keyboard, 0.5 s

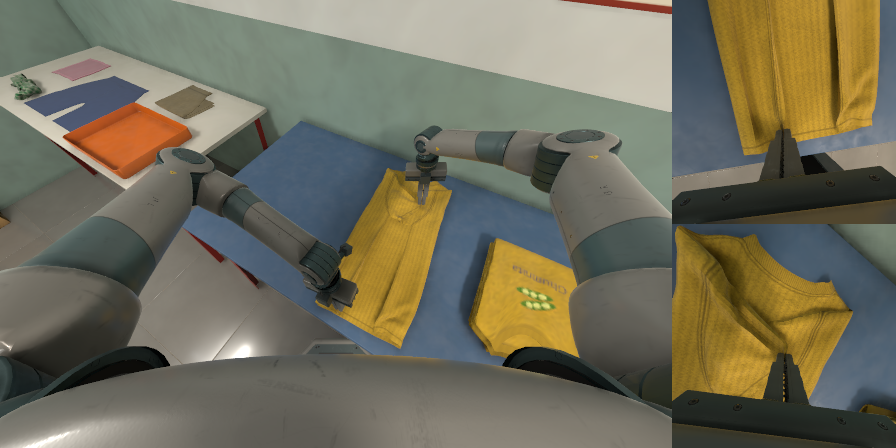R 335 679 563, 20 98 -10, 95 -22 -22, 3. L 10 685 168, 17 98 -9, 88 -19 -43, 2. Base. Head 0 56. Camera 712, 0 83 56, 100 0 0

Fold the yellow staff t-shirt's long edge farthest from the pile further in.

R> d3 f3 s1 l1 L> d4 f2 s2 l1 x2
